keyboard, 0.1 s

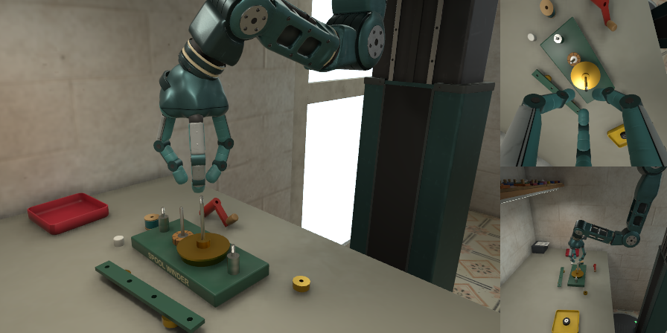R -78 183 518, 0 100 -1, 94 0 -33, 33, tips 0 -25 152, 21 12 153, -22 12 153. Base. Camera 340, 0 31 95, 100 0 0

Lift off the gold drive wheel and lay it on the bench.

> d1 f18 w1
